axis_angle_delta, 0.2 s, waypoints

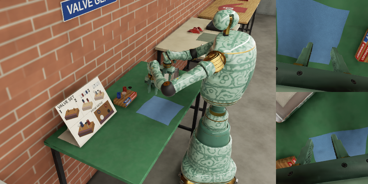R 420 44 150, 1 -1 -100, -100 8 -1, 44. L 436 258 152, 0 0 -100, 100 -7 0, 44. Base. Camera -216 1665 1151, 40 -74 -54, -88 -48 0

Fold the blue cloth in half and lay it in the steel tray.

right position: -0.1 0.0 0.1; rotation: 0.12 -0.71 0.70 0.8
left position: -0.1 0.1 0.1; rotation: 0.23 -0.77 0.59 0.7
base: -1.8 3.2 -0.1
